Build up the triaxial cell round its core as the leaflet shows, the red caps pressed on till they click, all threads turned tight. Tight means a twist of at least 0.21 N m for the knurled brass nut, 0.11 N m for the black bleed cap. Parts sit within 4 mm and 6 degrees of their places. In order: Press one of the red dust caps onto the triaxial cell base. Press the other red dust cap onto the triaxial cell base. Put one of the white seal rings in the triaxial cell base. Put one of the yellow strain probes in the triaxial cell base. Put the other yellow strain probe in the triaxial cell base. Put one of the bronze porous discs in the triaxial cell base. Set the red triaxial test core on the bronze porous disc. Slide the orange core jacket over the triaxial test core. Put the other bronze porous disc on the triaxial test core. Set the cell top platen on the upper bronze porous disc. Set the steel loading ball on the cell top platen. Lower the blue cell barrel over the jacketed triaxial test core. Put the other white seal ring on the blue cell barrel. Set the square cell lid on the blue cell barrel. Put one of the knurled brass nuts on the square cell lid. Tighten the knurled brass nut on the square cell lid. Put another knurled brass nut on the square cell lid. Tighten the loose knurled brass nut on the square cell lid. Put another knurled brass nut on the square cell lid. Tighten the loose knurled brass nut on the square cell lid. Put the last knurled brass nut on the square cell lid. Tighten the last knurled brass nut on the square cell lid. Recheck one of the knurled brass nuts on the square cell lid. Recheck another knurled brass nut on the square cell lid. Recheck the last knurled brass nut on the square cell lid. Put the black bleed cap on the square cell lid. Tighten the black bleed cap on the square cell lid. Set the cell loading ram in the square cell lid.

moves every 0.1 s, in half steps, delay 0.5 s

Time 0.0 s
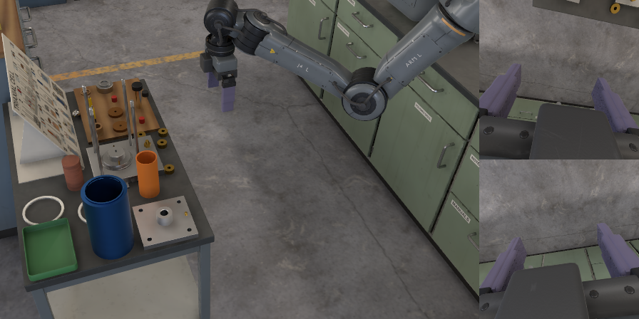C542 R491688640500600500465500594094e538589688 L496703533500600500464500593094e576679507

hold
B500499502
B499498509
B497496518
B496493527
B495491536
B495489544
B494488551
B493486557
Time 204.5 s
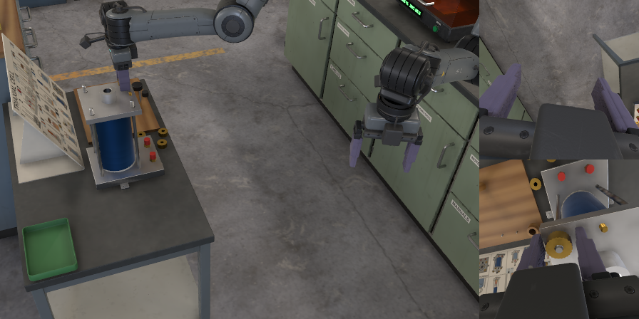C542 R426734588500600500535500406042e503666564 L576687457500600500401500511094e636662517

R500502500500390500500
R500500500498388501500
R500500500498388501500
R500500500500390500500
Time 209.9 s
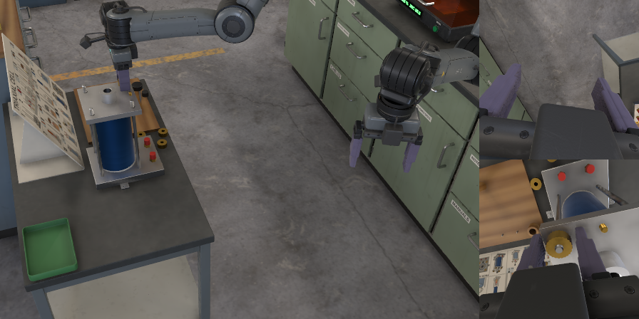C542 R426734588500600500544500410042e505667565 L575687457500600500401500511094e636662517

R500500500500388500500
R500500500500388500500
R500500500500390500500
R500498500498390501500
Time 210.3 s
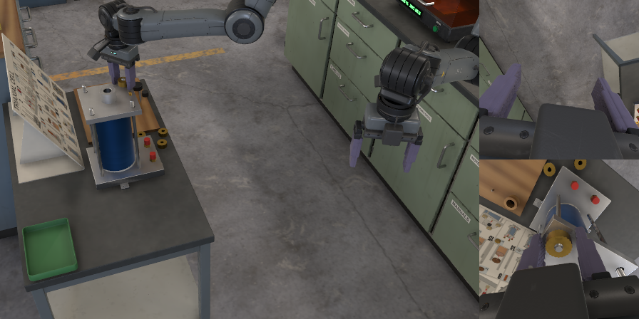C542 R426734588500600500597500475042e511670569 L576687457500600500401500511094e636662517

R500500500498390501500
R500500500500388500500
R500500500500388500500
R500500500500390500500
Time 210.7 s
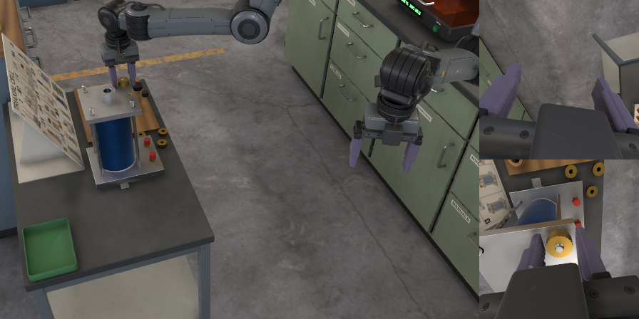C542 R426734588500600501582500557042e514671571 L576687457500600500401500511094e636662517

R500500500500390500500
R500500500500390500500
R500500500500388500500
R500500500500388500500
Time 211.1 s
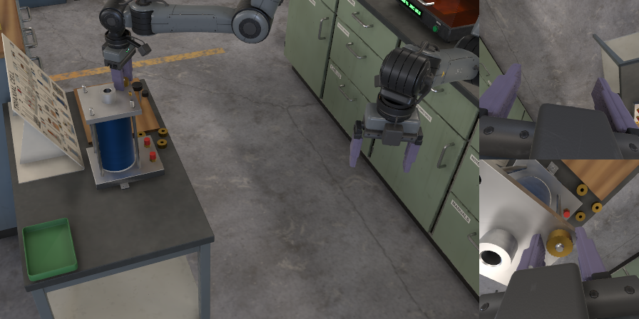C542 R426734588500600500510500599042e515671573 L576687457500600500401500511094e636662517

R500500500500390500500e476488525
R498498501500390500500
R498498501499388498500
R499500498499394498485
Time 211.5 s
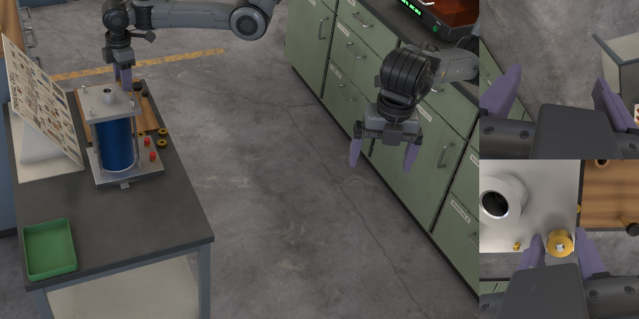C542 R426734588500600500440499580042e514670575 L576687457500600500401500511094e636662517

R500500500500422500500
R501500502500460500500
R502500499497526499500
R499500498498584501500
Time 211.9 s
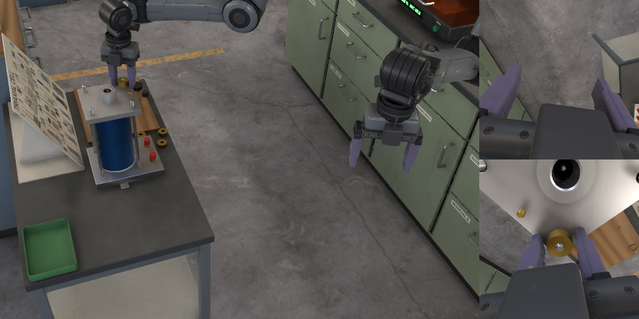C542 R426734588499600501400499507042e509668581 L576687457500600500401500512094e636662517

R501500497500608500500
R501500497500614500500
R499500498500614500495
R499500498498614501500
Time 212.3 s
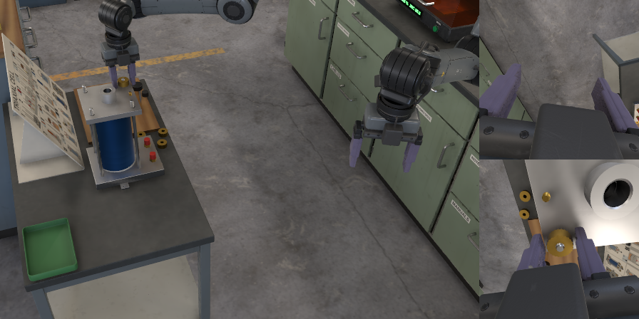C542 R426734589500600500405500470031e506666585 L576687457500600500401500512094e636662517

R499500498498616501500
R499500498498616501500
R499500498498614501500
R499500498498614501500
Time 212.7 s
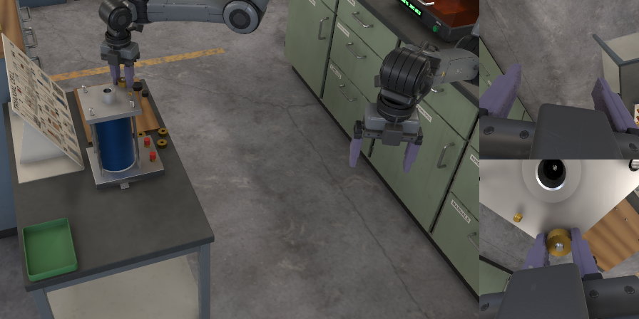C542 R426734589500600501409500541031e510668580 L576687457500600500401500512094e636662517

R497500499500614500500
R497500499500614500500
R498500501498616501500
R498500501501614502500
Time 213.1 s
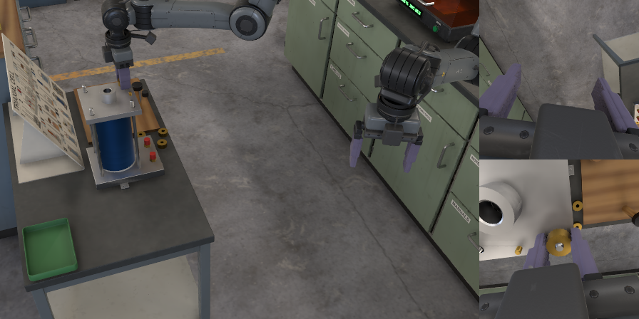C542 R426734588500600500482500598031e514671574 L576687457500600500401500511094e636662517

R498500501501614502500
R498500501500614500500
R500500500500614500500
R500500500500612500500
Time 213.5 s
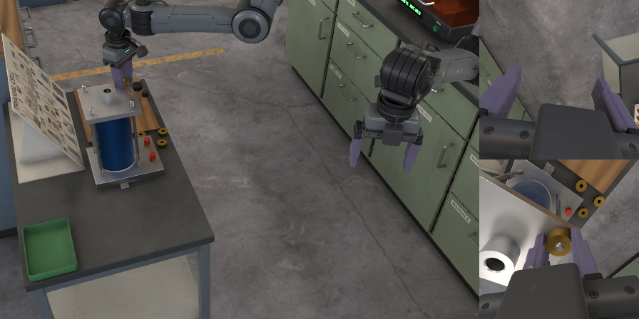C542 R426734588500600500554500584031e515671573 L576687457500600500401500511094e636662517

R500500500500612500500
R501500502500612500500
R501500502501612502500
R500500500501606502511
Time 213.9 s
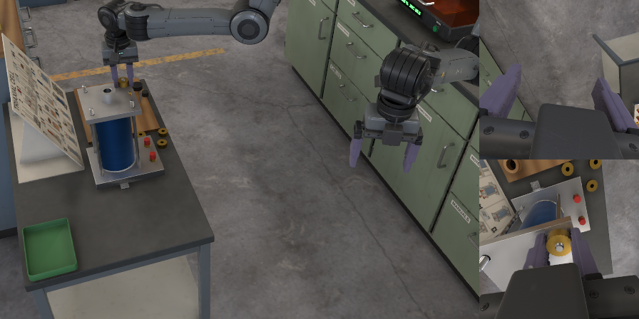C542 R426734588500600500599500513031e513671571 L576687457500600500401500511094e636662517

R502500499500580500500
R502500499500548500500
R500500500500522500500
hold
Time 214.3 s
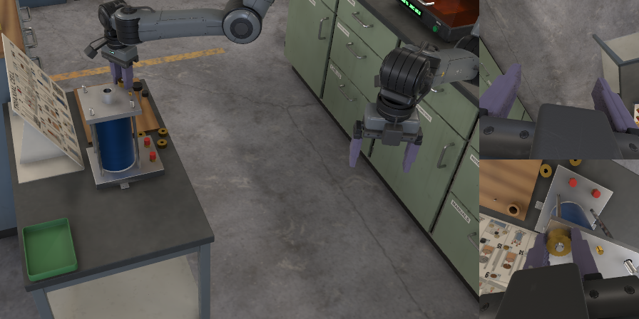C542 R426734588500600500567500426031e507668567 L575687457500600500401500511094e636662517

hold
hold
hold
R500500500
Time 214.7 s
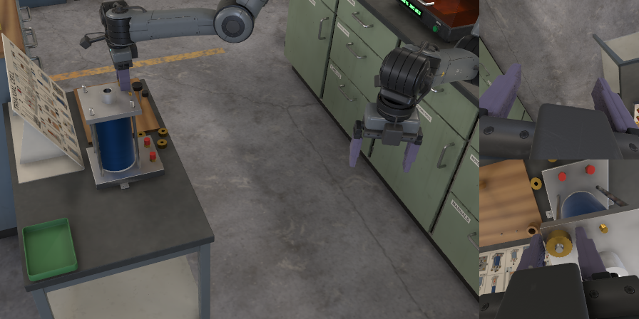C542 R426734588500600500530500405042e503666564 L576687457500600500401500512094e636662517

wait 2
R500500500500452500500
R500500500500404500500
R503502501500390500500
R500500500498390501500
R500500500498388501500
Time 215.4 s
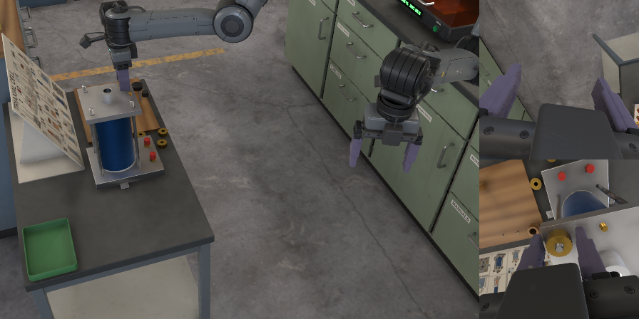C542 R426734588500600500530500405042e503666564 L576687457500600500401500511094e636662517

R500500500500388500500
R502500499500390500500
R500498500498390501500
R501500502498390501500
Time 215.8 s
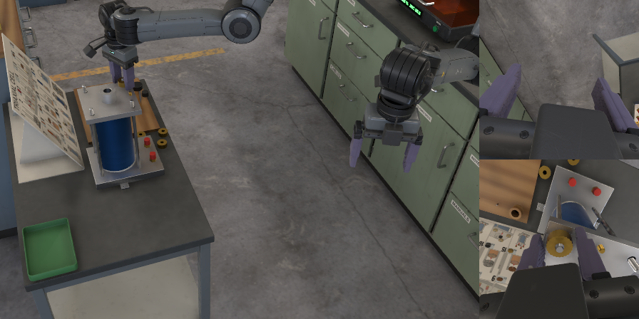C542 R426734588500600500589500454042e509669568 L576687457500600500401500511094e636662517

R500500500500388500500
R500500500500388500500
R500500500498390501500
R500500500498390501500
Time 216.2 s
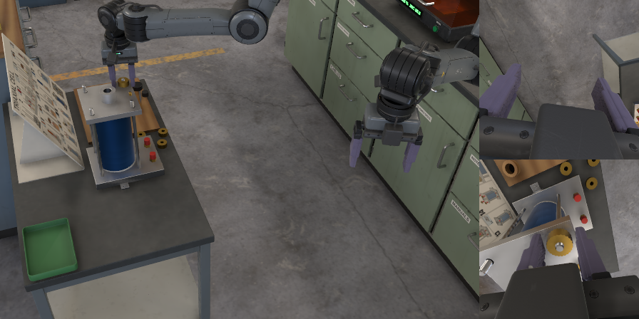C542 R426734588500600500596500527042e512670570 L576687457500600500401500511094e636662517

R499500498500390500500
R498500501500390500500
R498500501500388500500
R500500500500388500500e485492520
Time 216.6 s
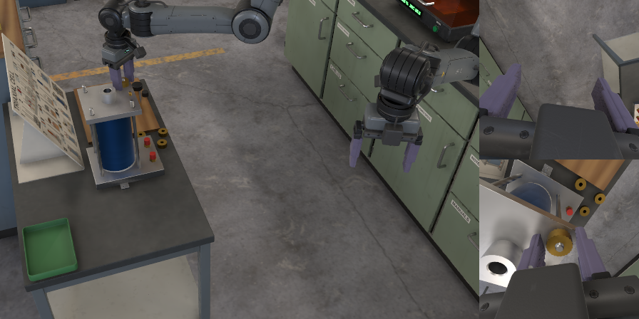C542 R426734588500600500541500591042e515671572 L576687457500600500401500511094e636662517

R500498500500388500500
R500498500500390500500
R500500500500390500500
R500500500499390498500
